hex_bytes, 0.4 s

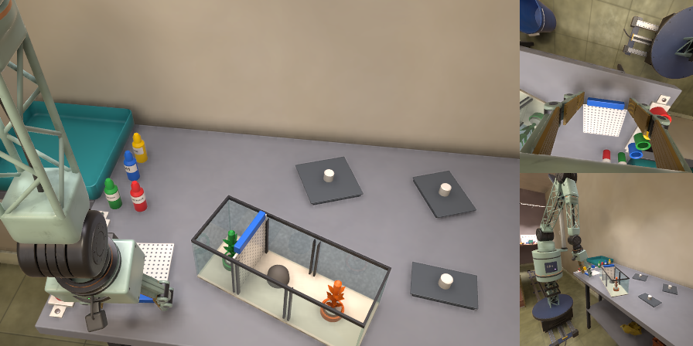R -239 827 471, 1 95 31, -100 0 3, 110. Base. Camera 1653, 0 72 69, 100 0 0

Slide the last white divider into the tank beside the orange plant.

800800800800800800857800800800
